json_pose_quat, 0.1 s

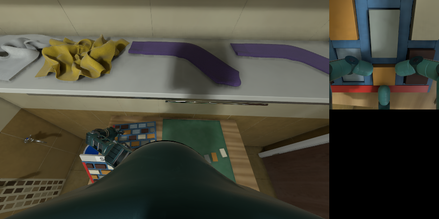R 365 380 16, 0 0 -100, -91 42 0, 36, tips 0 -27 136, 23 13 137, -22 13 136. Base. Head 0 57. Camera 100 0 861, 54 0 -84, 0 -100 0
{"arm": {"position": [0.365, 0.380, 0.016], "rotation": [0.001, 0.540, -0.841, 0.000], "gripper": 0.036, "thumb": [0.000, -0.027, 0.136], "index": [0.023, 0.013, 0.137], "middle": [-0.022, 0.013, 0.136]}, "base": [0.000, 0.000, 0.000], "head": [0.001, 1.000]}

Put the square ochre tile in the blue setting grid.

{"arm": {"gripper": 0.038, "thumb": [0.000, -0.028, 0.136], "index": [0.024, 0.014, 0.137], "middle": [-0.024, 0.013, 0.136]}, "head": [0.004, 1.000]}
